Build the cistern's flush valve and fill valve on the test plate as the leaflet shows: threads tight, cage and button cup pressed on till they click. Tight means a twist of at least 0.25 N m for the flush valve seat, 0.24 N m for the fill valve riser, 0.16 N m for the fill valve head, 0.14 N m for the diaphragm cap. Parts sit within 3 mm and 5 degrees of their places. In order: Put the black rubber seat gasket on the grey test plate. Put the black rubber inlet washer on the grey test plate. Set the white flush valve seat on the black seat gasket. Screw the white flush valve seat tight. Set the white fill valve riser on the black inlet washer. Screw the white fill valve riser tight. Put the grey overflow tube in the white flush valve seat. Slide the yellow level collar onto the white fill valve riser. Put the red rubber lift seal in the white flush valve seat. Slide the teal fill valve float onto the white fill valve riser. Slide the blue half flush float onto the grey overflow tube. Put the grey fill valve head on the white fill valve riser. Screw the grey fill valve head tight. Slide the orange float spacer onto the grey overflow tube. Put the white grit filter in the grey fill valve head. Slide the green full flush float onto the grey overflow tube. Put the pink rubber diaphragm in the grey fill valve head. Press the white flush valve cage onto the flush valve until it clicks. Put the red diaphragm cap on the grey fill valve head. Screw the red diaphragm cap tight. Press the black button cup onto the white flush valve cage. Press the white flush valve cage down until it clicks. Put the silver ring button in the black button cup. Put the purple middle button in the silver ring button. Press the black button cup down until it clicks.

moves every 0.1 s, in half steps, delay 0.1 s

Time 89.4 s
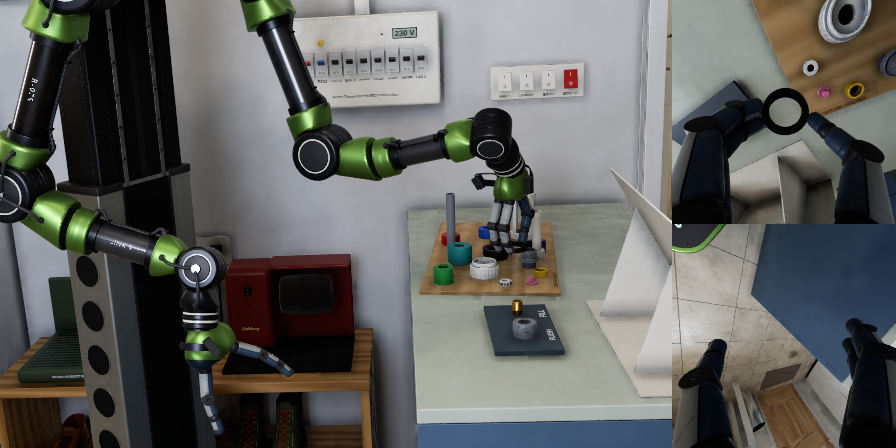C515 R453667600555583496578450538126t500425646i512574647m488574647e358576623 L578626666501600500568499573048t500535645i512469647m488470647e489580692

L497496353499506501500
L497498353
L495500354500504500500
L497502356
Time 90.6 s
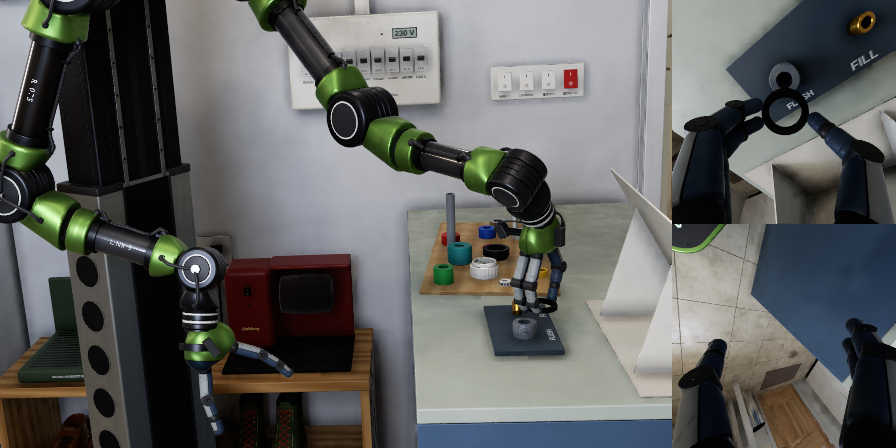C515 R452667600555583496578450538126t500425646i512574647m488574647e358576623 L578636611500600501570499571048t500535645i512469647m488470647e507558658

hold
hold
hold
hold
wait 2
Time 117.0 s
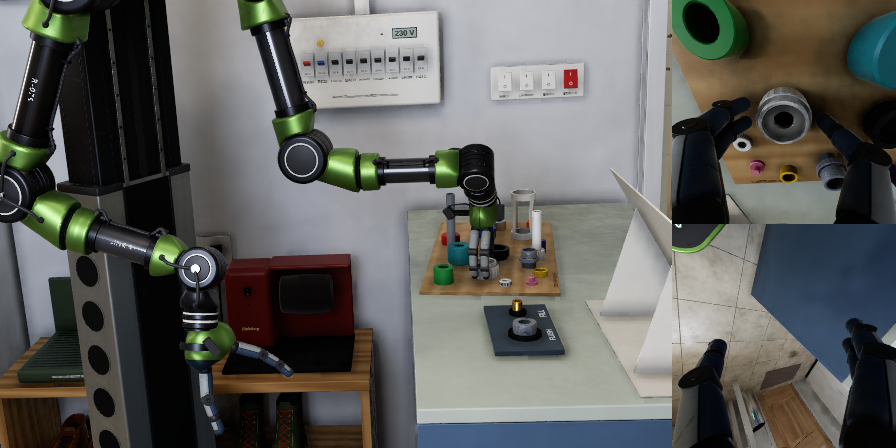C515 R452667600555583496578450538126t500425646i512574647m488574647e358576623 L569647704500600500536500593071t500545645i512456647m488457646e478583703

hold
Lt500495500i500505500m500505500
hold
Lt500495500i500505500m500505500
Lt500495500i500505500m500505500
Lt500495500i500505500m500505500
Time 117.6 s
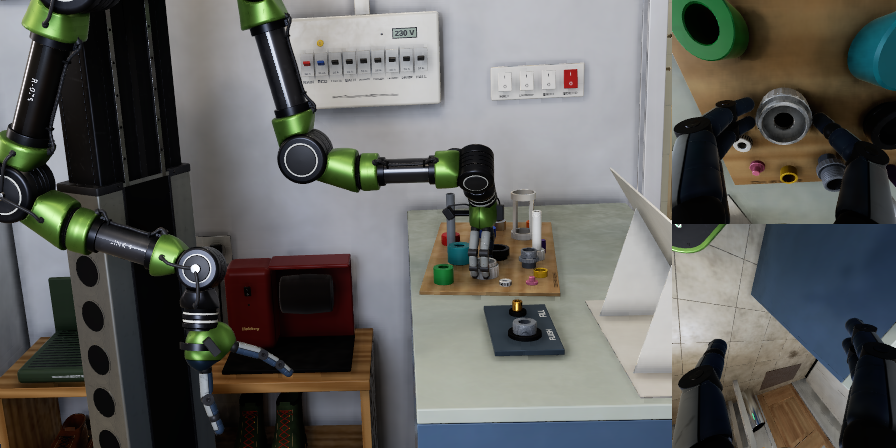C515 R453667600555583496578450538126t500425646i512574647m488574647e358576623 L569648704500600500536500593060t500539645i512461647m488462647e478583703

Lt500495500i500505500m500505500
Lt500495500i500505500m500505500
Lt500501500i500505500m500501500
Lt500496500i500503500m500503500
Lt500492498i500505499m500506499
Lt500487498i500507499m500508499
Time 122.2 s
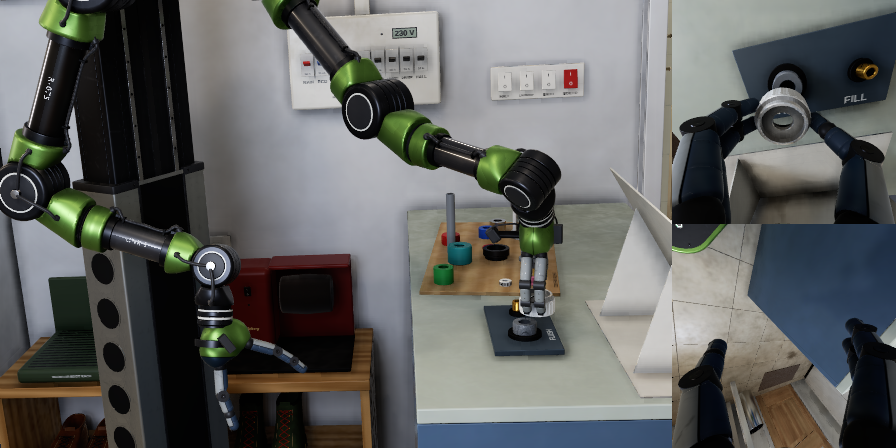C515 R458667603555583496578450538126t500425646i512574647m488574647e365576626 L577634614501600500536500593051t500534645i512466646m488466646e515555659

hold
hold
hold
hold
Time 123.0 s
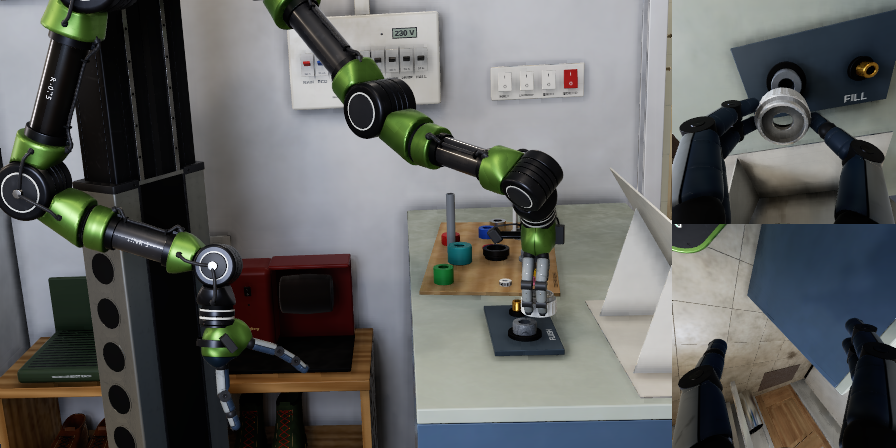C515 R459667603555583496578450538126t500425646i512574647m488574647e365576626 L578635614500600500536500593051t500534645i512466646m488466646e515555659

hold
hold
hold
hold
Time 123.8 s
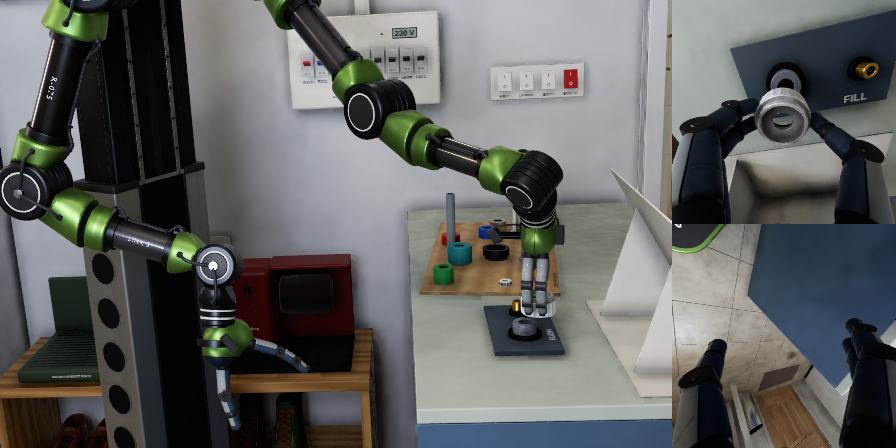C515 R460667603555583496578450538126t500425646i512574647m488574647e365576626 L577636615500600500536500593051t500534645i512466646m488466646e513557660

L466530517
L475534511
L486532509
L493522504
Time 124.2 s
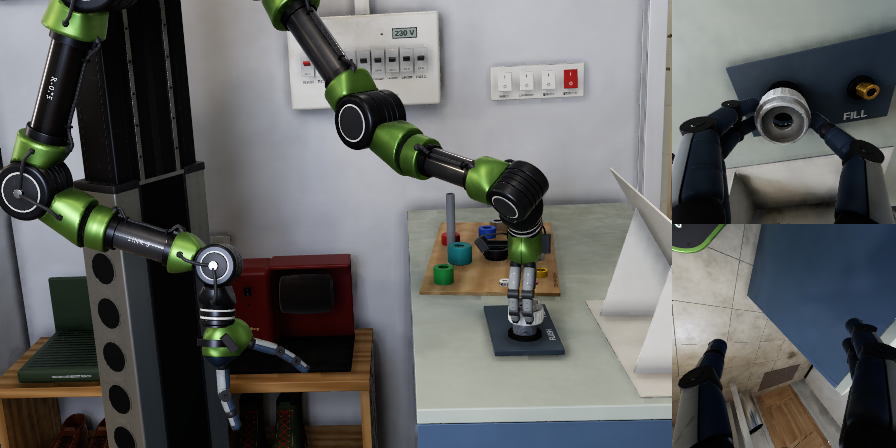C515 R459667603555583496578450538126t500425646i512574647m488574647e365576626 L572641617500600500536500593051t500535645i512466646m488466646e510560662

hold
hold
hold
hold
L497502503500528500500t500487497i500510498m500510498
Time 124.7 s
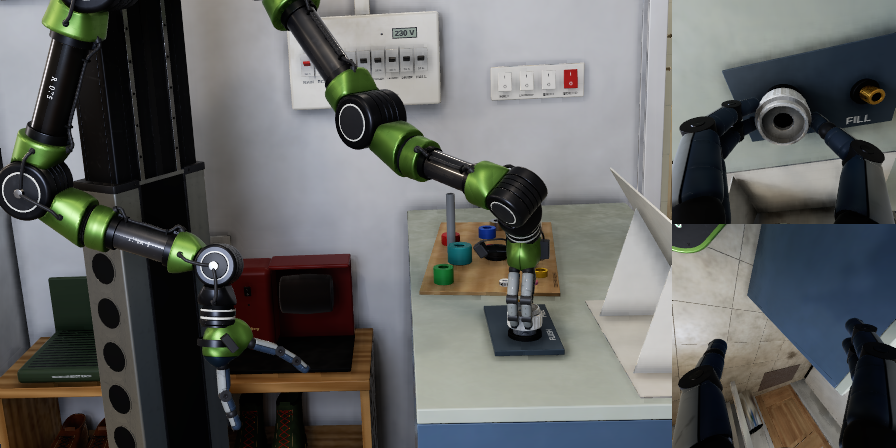C515 R459667603555583496578450538126t500425646i512574647m488574647e365576626 L572642617500600500536500593051t500535645i512466646m488466646e511560662

L499502501500558500500t500486497m500511498
L499502501500594500500
L499502501500620500500i500510499
L499502501500638500500
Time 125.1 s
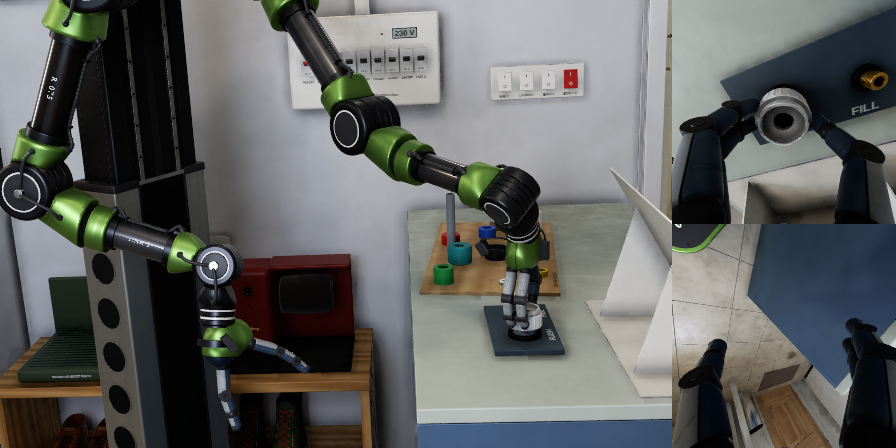C515 R459667603555583496578450538126t500425646i512574647m488574647e365576626 L572642617500600500563500578051t500535645i512466646m488466646e505567668

L497502500500648500500
L497502500499652499500
L497502500500650497500
L497502500499638496500
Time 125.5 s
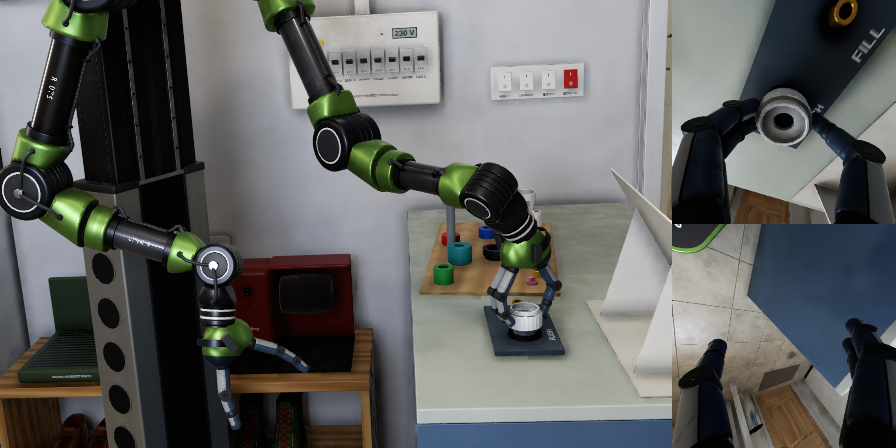C515 R460667603555583496578450538126t500425646i512574647m488574647e365576626 L572642616498600500599502511051t500535645i512467646m488467646e497575679

L497502500497620497500
L497500500497582497500
L497500500497548497500
hold
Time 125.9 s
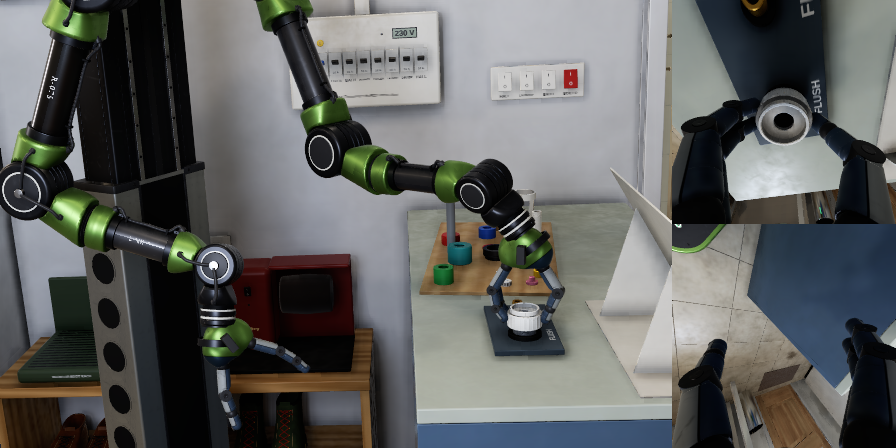C515 R460667603555583496578450538126t500425646i512574647m488574647e365576626 L572642616500600501587500451051t500535645i512467646m488467646e495578684

hold
hold
hold
L497502500t500489498i500507499m500507499
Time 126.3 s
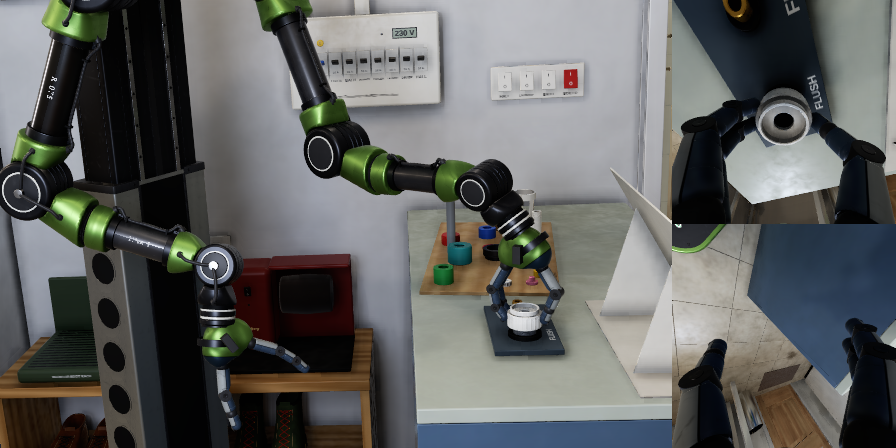C515 R459667603555583496578450538126t500425646i512574647m488574647e365576626 L572642616500600500585500448051t500535645i512467646m488467646e495578685

L497502500500496500500t500496500i500502500m500502500
L497502500500486503500t500501500i500499500m500499500
L497502500500472503500t500502500i500498500m500498500
L497502500501442504500t500503500i500497500m500497500
L499500501503412508500t500504500i500496500m500496500
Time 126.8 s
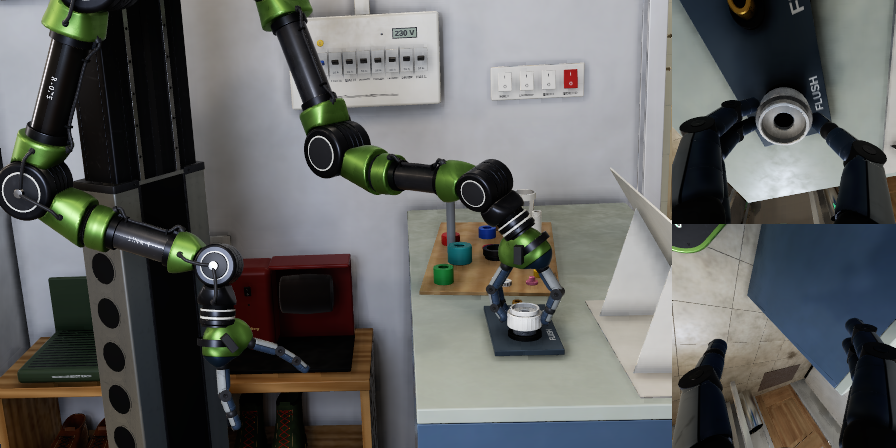C515 R459667603555583496578450538126t500425646i512574647m488574647e365576626 L572642616499600500590501456055t500538645i512465647m488465646e495577683

L501498501501384510500t500504500i500495500m500495500
L503498503500364511500t500504500
L503496503499354510500t500502500
L504496504497348511500t500500501
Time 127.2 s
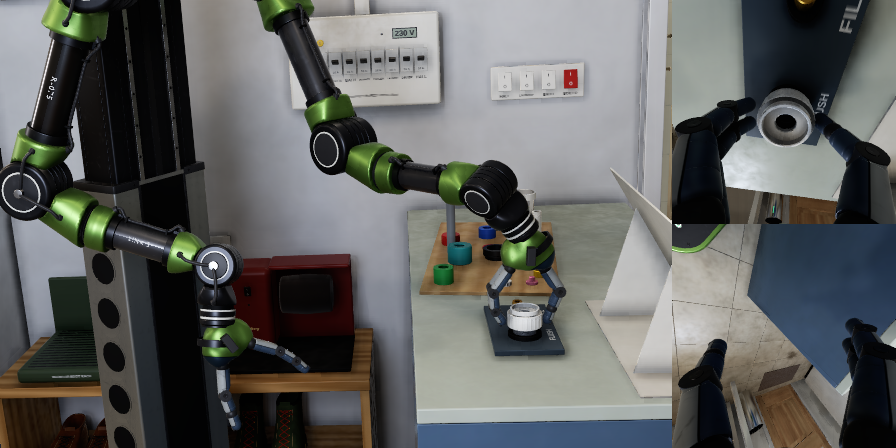C515 R459667603555583496578450538126t500425646i512574647m488574647e365576626 L572643616492600498599508515064t500542645i512460647m488460646e500573676

L504496504496346510500t500499500
L503496506494346509500
L500496506493346507500
L497496506493348504500
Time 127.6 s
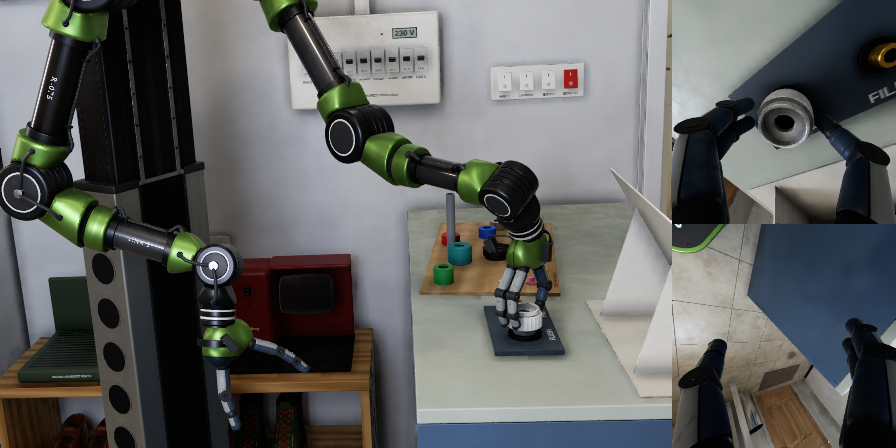C515 R459667603555583496578450538126t500425646i512574647m488574647e365576626 L572643616493599487555515582064t500541645i512460646m488460646e508566669

L496498504494348503500
L496498504499348501500
L496498504500346503500
L496498501501346501500
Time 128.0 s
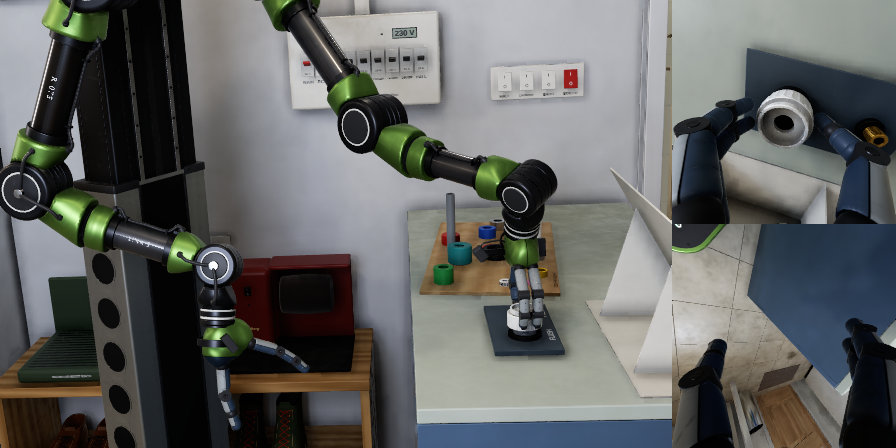C515 R459667603555583496578450538126t500425646i512574647m488574647e365576626 L572643616505598482477518595064t500541645i512460646m488460646e513562667

L496496501501346501500
L496496501501348501500
L496498501500348503500
L496498501500348503500
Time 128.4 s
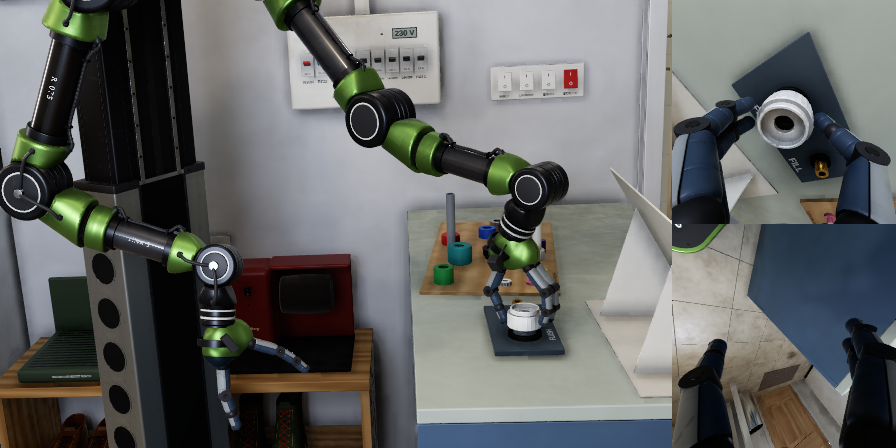C515 R459667603555583496578450538126t500425646i512574647m488574647e365576626 L572642616517598493409519538064t500541645i512460646m488460646e516561668

L497498503500346503500
L497498500499346501500
L497498500499346501500
L497498500499348501500
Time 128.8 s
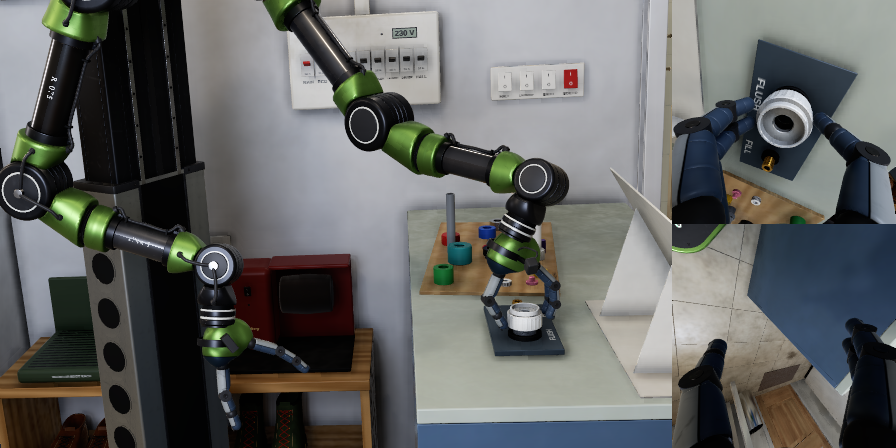C515 R459667603555583496578450538126t500425646i512574647m488574647e365576626 L572643616517598508411519459064t500541645i512460646m488460646e513565672

L497498500497360503500
L499498499496380501500
L497498500497416500500
hold
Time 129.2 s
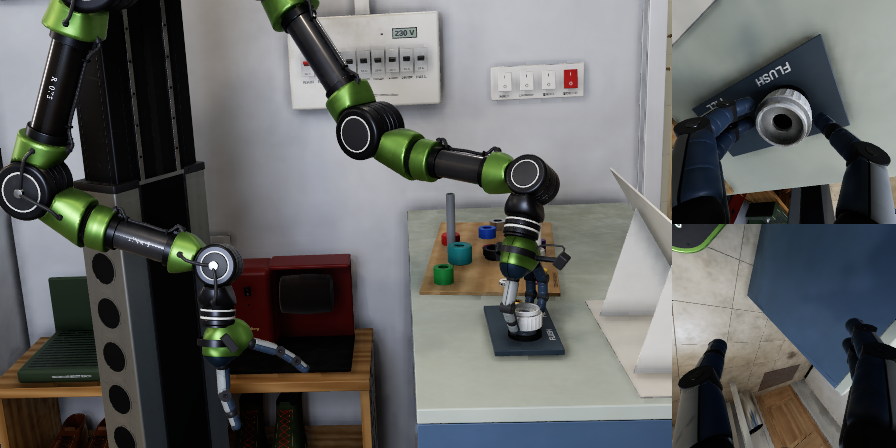C515 R459667603555583496578450538126t500425646i512574647m488574647e365576626 L572642616508598516452518414064t500541645i512460646m488460646e509569676

hold
hold
hold
hold
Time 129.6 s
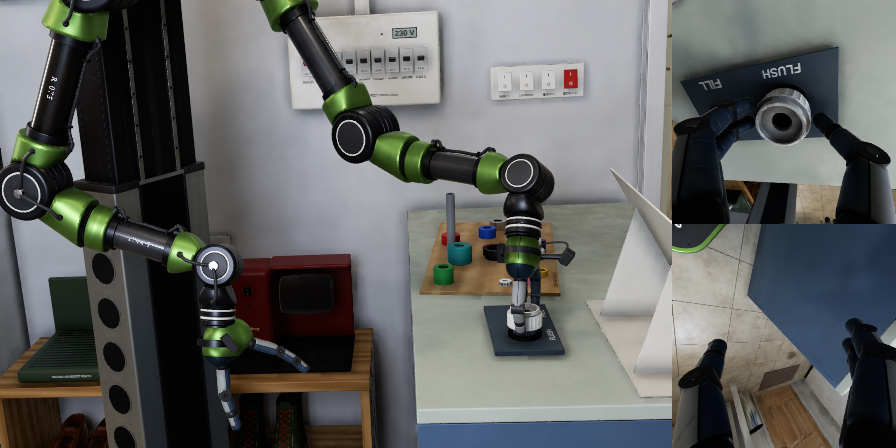C515 R459667603555583496578450538126t500425646i512574647m488574647e365576626 L572642616506598516465517408064t500541645i512460646m488460646e508570677

L499500501t500496500i500504500m500504500
L500500500t500495500i500505500m500505500
Lt500495500i500505500
L500500500500502500500t500495500i500505500m500505500
Lt500495500i500505500m500500501
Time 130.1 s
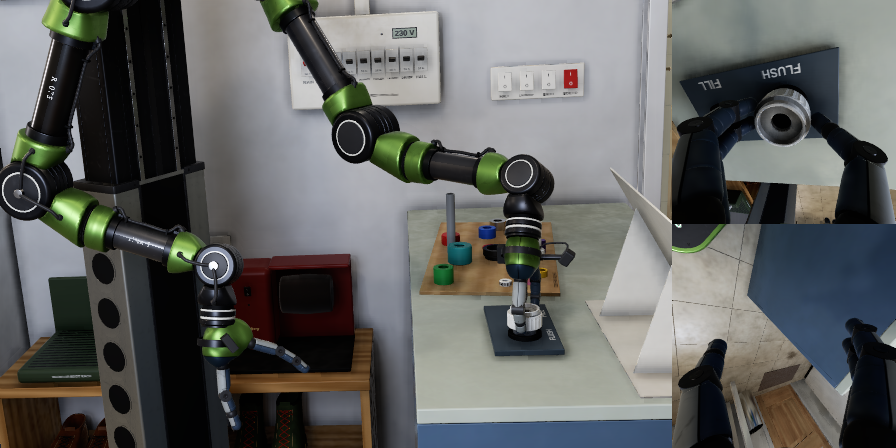C515 R459667603555583496578450538126t500425646i512574647m488574647e365576626 L572643616506598516465518408056t500537645i512464647m488464646e509569677

L499498501500504500500t500498500i500502500m500502500
L499498501500510500500t500493499i500505499m500506499
L499498501500522500500t500488497i500509498m500510498
L499498501500546500500t500487497i500511498m500511498
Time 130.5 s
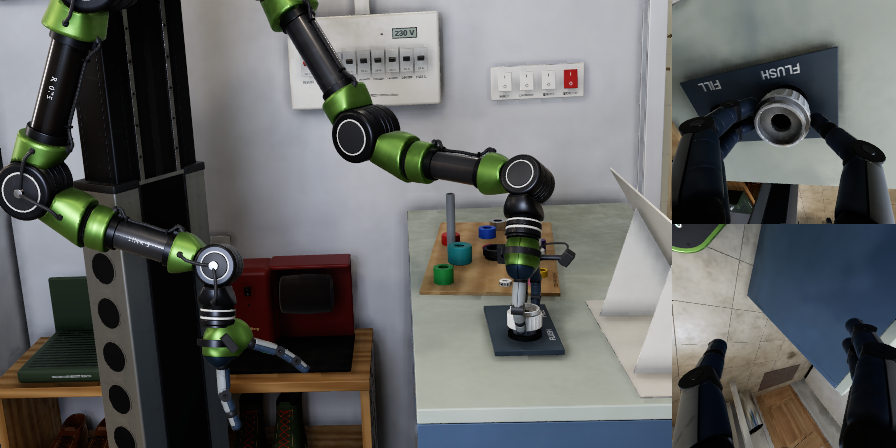C515 R459667603555583496578450538126t500425646i512574647m488574647e365576626 L572643616507598516462518409054t500536645i512465647m488464646e509569676

L497498503500576500500t500486497i500511498m500511498
L499498504500606500500t500487498
L499498504500630500500
L499498504499644501500
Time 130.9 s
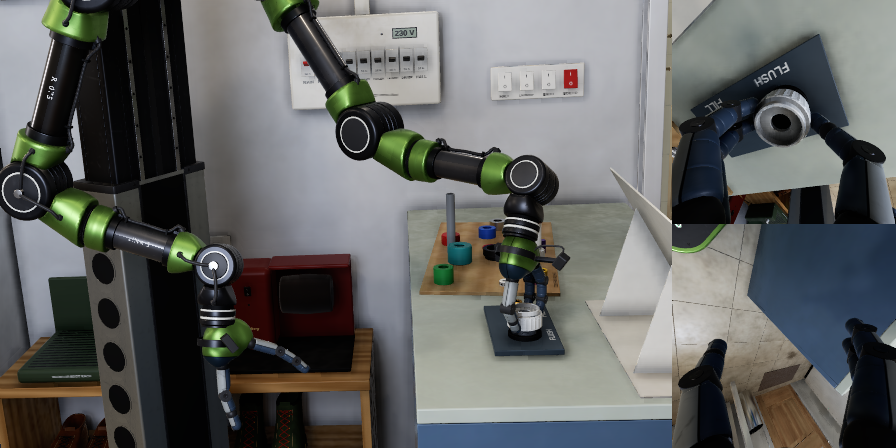C515 R459667603555583496578450538126t500425646i512574647m488574647e365576626 L572643616514598511423518439052t500535645i512466646m488465646e512566674

L499498504499650501500
L500498506499652501500
L500498506500654500500
L501498504501654499500
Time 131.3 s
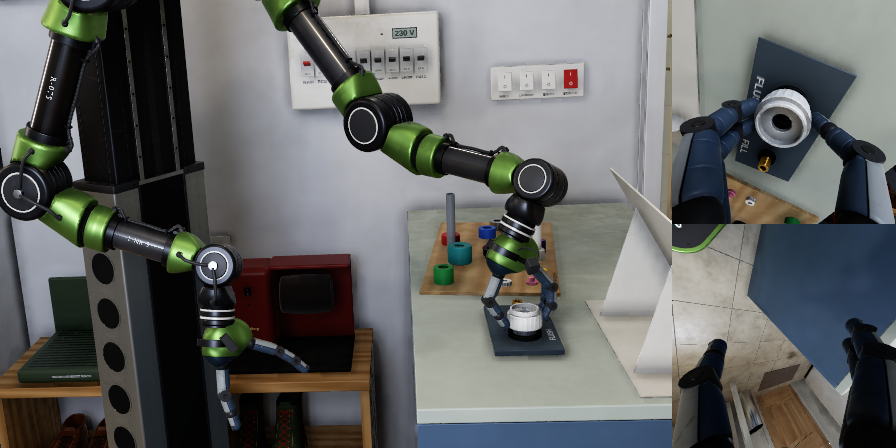C515 R459667603555583496578450538126t500425646i512574647m488574647e365576626 L572643616518598498402518504052t500536645i512466646m488466646e516562670

L501498504501654499500
L503498503501654499500
L503498503501654499500
L504498501501654499500
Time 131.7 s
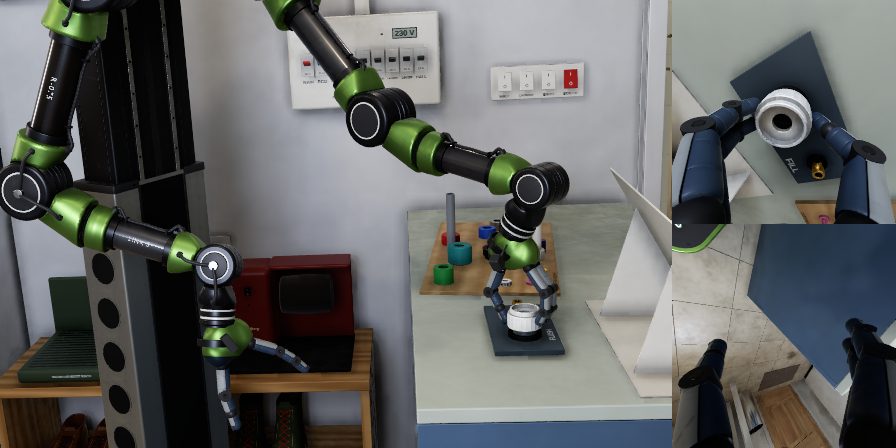C515 R459667603555583496578450538126t500425646i512574647m488574647e365576626 L572643617511598485437518575052t500536645i512467646m488466646e515560667

L504498501503654497500
L504498501501654496500
L504498499500654497500
L504498499500656497500
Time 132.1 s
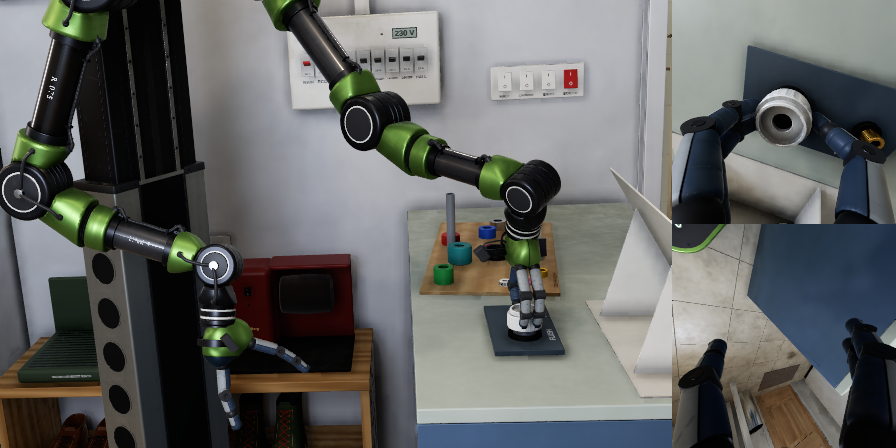C515 R460667603555583496578450538126t500425646i512574647m488574647e365576626 L572643617497598482512518598052t500536645i512467646m488466646e511564668

L503498497500656497500
L503498497499656496500
L501498496497654497500
L501498496497654497500
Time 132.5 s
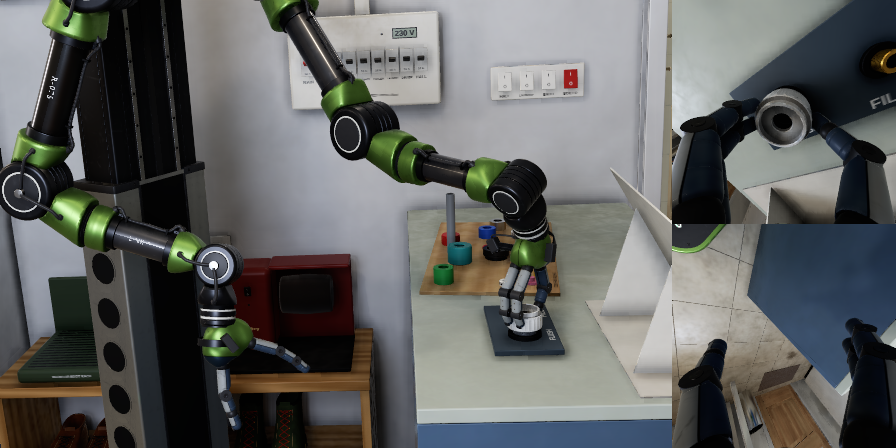C515 R460667603555583496578450538126t500425646i512574647m488574647e365576626 L573643617484598490580518557052t500536645i512467646m488466646e506569672

L501498496497652497500
L500498494497642497500
L499498496497622497500
L500498497497584497500
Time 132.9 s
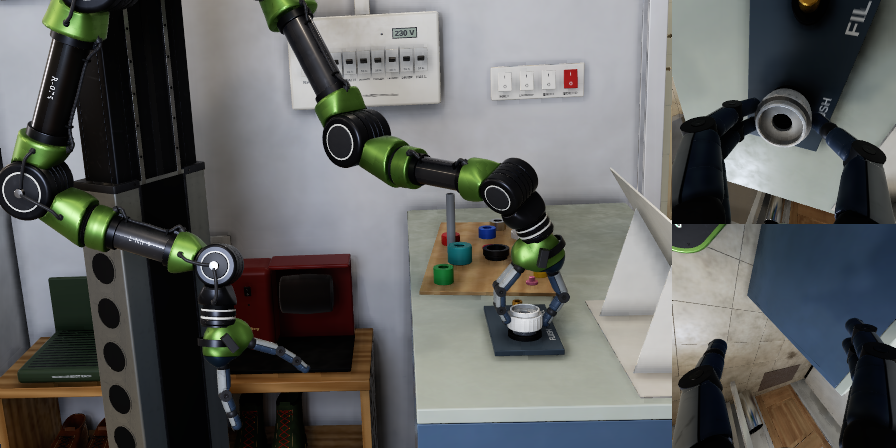C515 R460667603555583496578450538126t500425646i512574647m488574647e365576626 L573643616482598504597519482052t500536645i512466646m488466646e503572676

hold
L500498497497520500500
hold
hold
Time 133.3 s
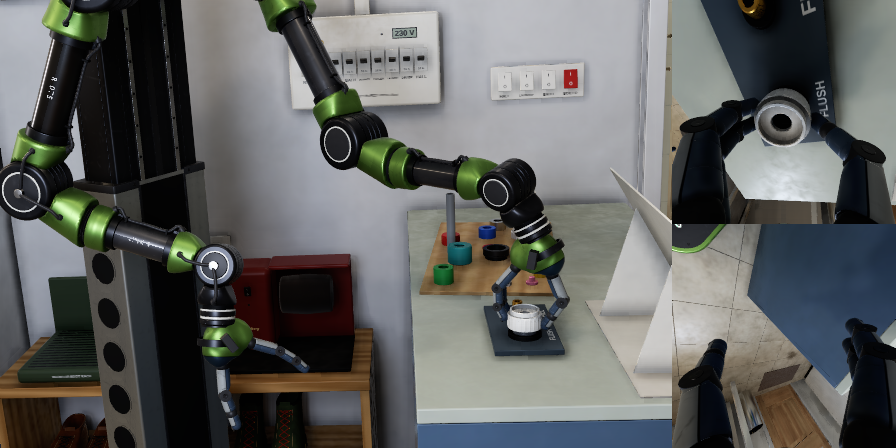C515 R459667603555583496578450538126t500425646i512574647m488574647e365576626 L573643616485598508588517456052t500535645i512466646m488466646e503572677

hold
Lt500490498i500508499m500508499
L499498499500496500500t500497500i500503500m500503500
L499498499500486500500t500501500i500499500m500499500
L499498501500472500500t500502500i500498500m500498500
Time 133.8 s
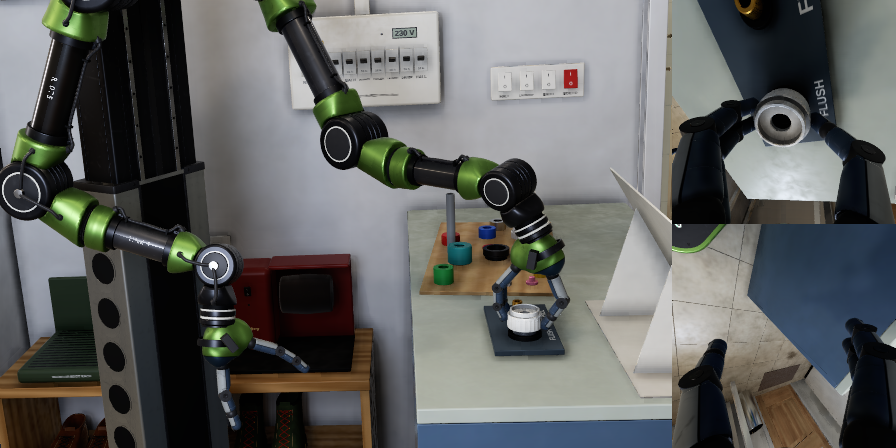C515 R459667603555583496578450538126t500425646i512574647m488574647e365576626 L573643616484598508588517456054t500536645i512465647m488465646e503572677

L499498501500442500500t500503500i500497500m500497500
L497498503500414500500t500504500i500496500m500496500
L499498504500386500500m500497500
L499498504500366500500
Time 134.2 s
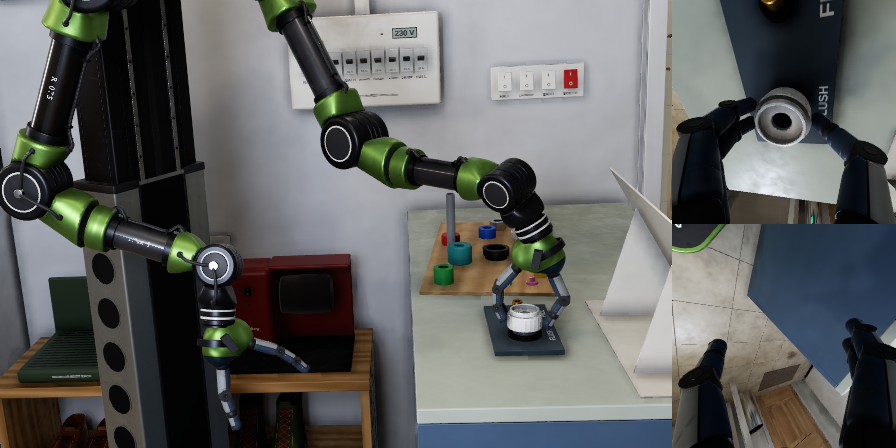C515 R459667603555583496578450538126t500425646i512574647m488574647e365576626 L573643616482598502597518486060t500539645i512461647m488461646e503571676

L500498506501356499500
L500498506501350499500t500501500
L500498506501350499500
L499498504501348499500
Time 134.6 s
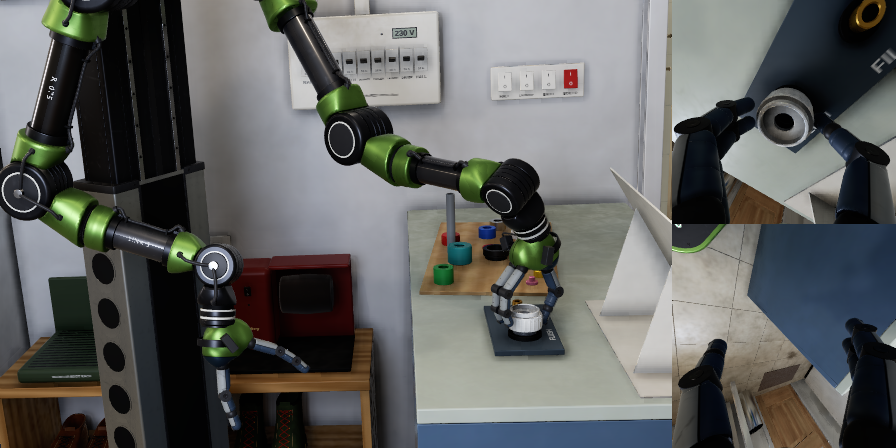C515 R459667603555583496578450538126t500425646i512574647m488574647e365576626 L572643616485598489580519557063t500541645i512460646m488460646e507568671

L499498504503350500500
L499498504503350500500
L497498506503350500500
L496496504501348501500
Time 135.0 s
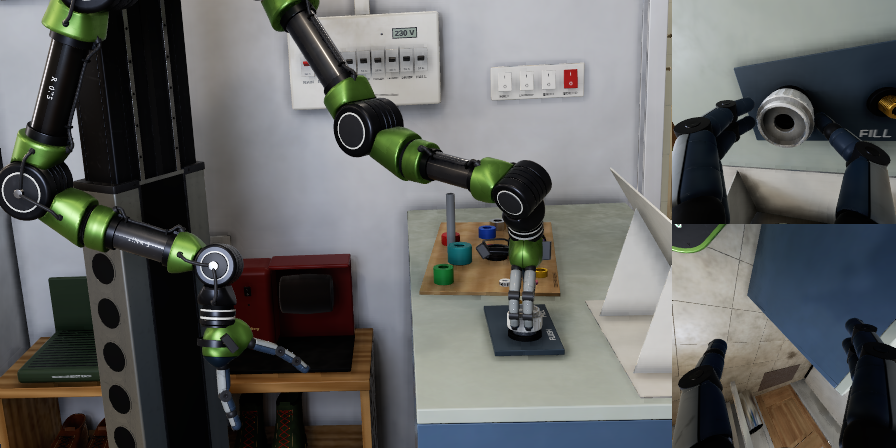C515 R459667603555583496578450538126t500425646i512574647m488574647e365576626 L572643616498598481513519597064t500541645i512460646m488460646e512563667

L496496501501348501500
L494498503503350503500
L496496501503350503500
L497498503500350503500
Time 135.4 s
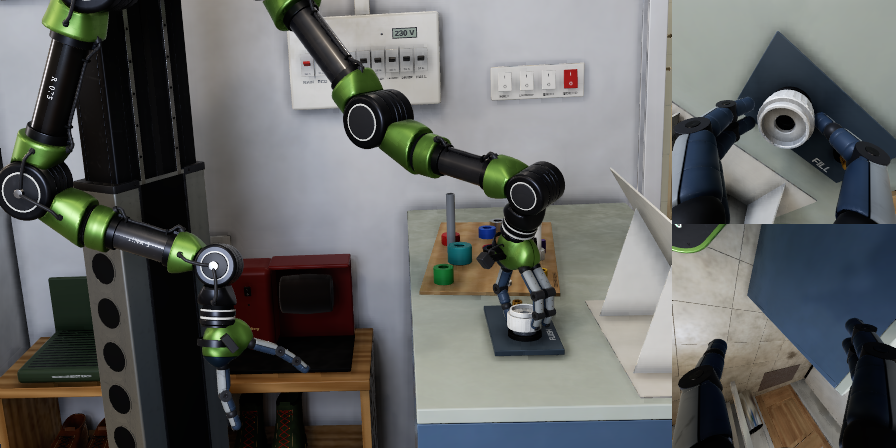C515 R459667603555583496578450538126t500425646i512574647m488574647e365576626 L572643616512598486437519576064t500541645i512460646m488460646e516560666

L496498501500350503500
L496498501500348503500
L497498500500348503500
L497498500500348503500
